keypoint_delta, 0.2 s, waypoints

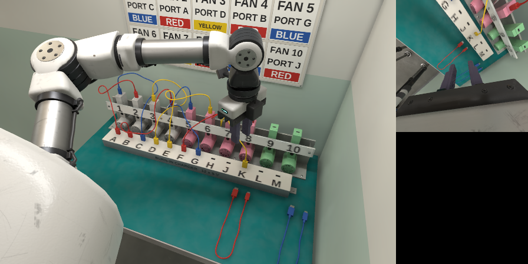R 100 432 496, 6 100 5, 75 -8 66, 29. Base. Camera 691, -1 65 76, 100 1 0

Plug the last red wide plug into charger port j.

R488535477535502515501490538
